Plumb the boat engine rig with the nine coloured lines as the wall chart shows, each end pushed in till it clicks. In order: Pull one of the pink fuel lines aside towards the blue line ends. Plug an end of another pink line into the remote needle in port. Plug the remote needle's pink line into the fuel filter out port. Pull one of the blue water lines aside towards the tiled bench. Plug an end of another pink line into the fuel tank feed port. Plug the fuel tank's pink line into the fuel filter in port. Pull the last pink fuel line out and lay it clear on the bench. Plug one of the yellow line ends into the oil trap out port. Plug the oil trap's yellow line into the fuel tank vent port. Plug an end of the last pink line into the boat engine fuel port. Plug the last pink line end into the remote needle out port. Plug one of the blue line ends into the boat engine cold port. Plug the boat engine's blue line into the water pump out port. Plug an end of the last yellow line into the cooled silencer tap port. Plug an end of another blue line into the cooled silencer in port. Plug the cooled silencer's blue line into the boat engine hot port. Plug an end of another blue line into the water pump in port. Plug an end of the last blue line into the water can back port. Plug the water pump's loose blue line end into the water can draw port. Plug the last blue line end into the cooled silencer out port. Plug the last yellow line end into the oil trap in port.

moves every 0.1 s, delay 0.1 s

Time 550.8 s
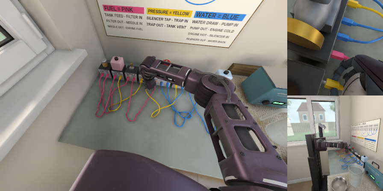C556 R503623359453574548569565467001t512530590i517549592m505538552r491536546l482536542e552562299 E523556

Rt505519487i503481487
R500499502500500500500t506522485i504479485
R500499504499501500500
R500498506498502500500
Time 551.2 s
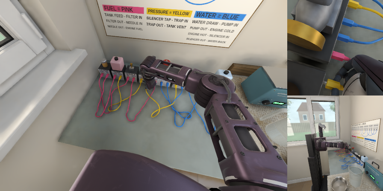C556 R503623359453574548569565467000t511531590i516549592m505538553r491536546l482536542e552562298 E523556

R500498507498502500500
R500498508499502500500
R501498509
R501499509503502498500
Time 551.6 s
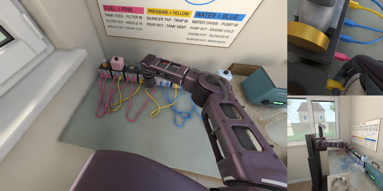C556 R503622360454576547568564463000t510531589i516549592m505538553r491536546l482536542e549562299 E523556

R500499505508506496500
R499499504512510494500
R499499504514512493500
R499499504512510494500
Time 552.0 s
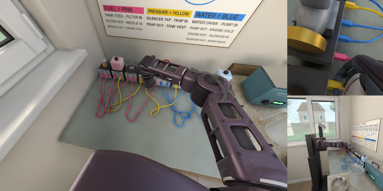C556 R504622361461573556568564463000t509532589i516550592m505538553r491536546l482536542e549562299 E523556

Ri505478484r500500501
R500498505503502499500
hold
hold
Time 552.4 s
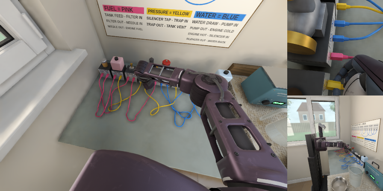C556 R504622362470569566567564463000t509532589i515550592m505538553r491536547l482536542e548562299 E523556

R500499502t509519487i505479485l500499501
R499500500500500500500t507510494i503488492m500499504r500498502l500499502
Rt506497501i500501498m500498507r500499504l501498504
R499498500t505491501i499507500m500500506r500499508l501498507
R501493495t505491501i499507500m500500506r500499508
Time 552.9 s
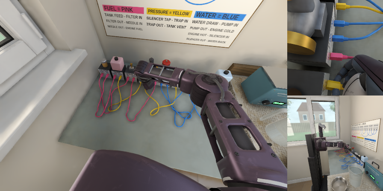C556 R504622361470569566567564463002t512529590i515552591m505537558r492534549l482534545e548562299 E523556

R502487487500499500500t502493500i499505500m500499503r500500506
R504479476499498500500t500498500i500502500m500499502r500500504
R506471467498496500500i500499500m500500501e528475497
R508465459496494499500i500499500r500500499e529459496
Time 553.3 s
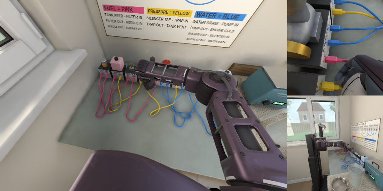C556 R505616354469570564568564464012t515522591i514557592m505536562r492534557l482533550e556556298 E523556

R508464455495492499500
R508464453494491499500e520439490
R507466455494491499500e512433487
R507467458494492499500e506433483
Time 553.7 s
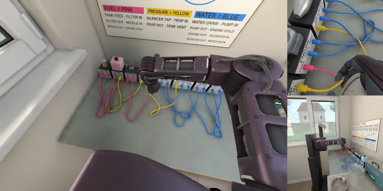C556 R508604339463573558572562467012t514522591i514557592m505536562r492534556l482533550e563541296 E523556

R506470460494493500500e503441480
R507471461494493499500e504449478
R506473464494494499500e508464480
R503482476496496500500
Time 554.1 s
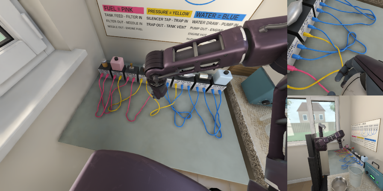C556 R511591321458578547576558471012t514522591i514557592m505536562r492534556l482533550e567514287 E523556

R500493490498498500500
R499499499
hold
hold
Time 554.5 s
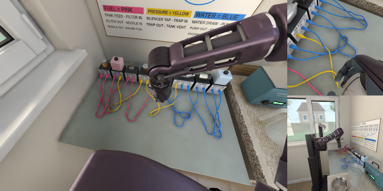C556 R512588317457579544577558471012t514522591i514557592m505536562r492534556l482533550e568513286 E523556

hold
hold
Rt500498503i500503504m500500503r500500501
Rt500490511i500513512m499503518r500497509l500499504
Rt500477513i501525512m498521535r498510534l500500522
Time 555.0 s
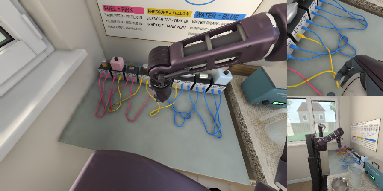C556 R512587317457579544577558471018t514519595i514562598m505536569r492532558l482532551e568513286 E523556

Rt500473509i503524507m498541536r496533545l497520538
Rt498479502i502517500m499548522r497555533l493550532
Ri503508499m500529507r499541512l493552512
Rt499496499m500516500r502522500l497533496
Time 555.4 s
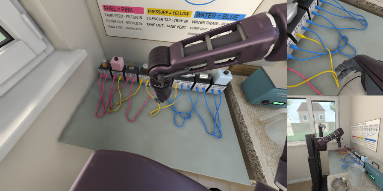C556 R512587317457579544577558471081t513491604i517588604m503584606r488579604l476576591e568513286 E523556

Ri501501500r501511498l500512494
hold
hold
hold
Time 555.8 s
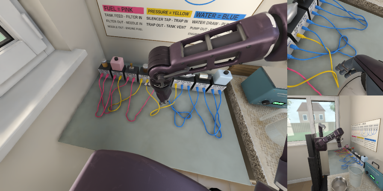C556 R512587317457579544577558471081t513490603i518589604m503590605r489590602l477585587e568513286 E523556

hold
hold
hold
hold
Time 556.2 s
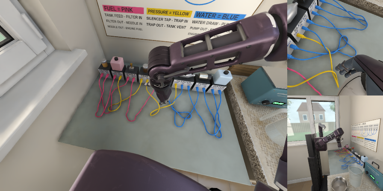C556 R512587317457579544577558471081t513490603i518589604m503590605r489590602l477585587e568513286 E523556

hold
hold
hold
hold
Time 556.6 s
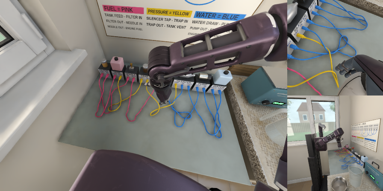C556 R512587317457579544577558471081t513490603i518589604m503590605r489590602l477585587e568513286 E523556

done
